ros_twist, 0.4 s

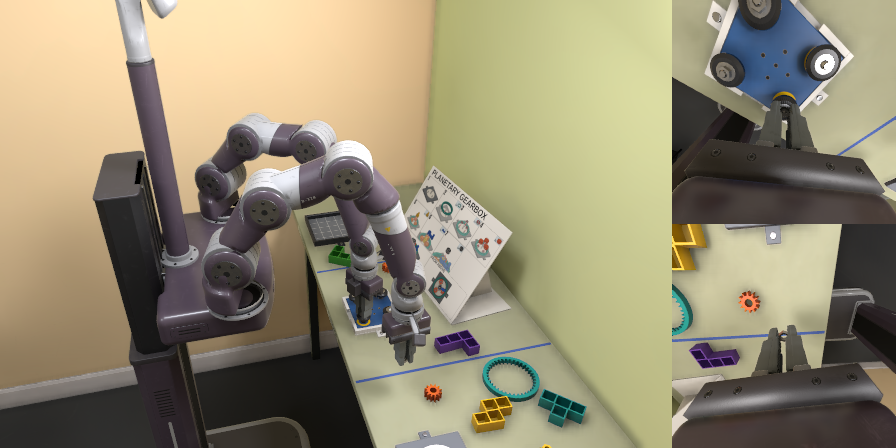R 408 -279 121, 0 0 -100, -99 -12 0, 12. L 384 -29 55, -1 1 -100, 44 -90 -1, 13. Base. Camera 67 -1142 1040, 18 83 -52, 97 -23 -2

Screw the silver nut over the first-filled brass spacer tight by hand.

right_twist: {linear: {x: 0.000, y: 0.000, z: 0.000}, angular: {x: 0.00, y: 0.00, z: 0.00}}
right_gripper: {position: 0.000}
left_twist: {linear: {x: 0.001, y: 0.000, z: 0.005}, angular: {x: 0.00, y: 0.00, z: 0.00}}
left_gripper: {position: 0.027}
cmd_vel: {linear: {x: 0.000, y: 0.000}, angular: {z: 0.000}}
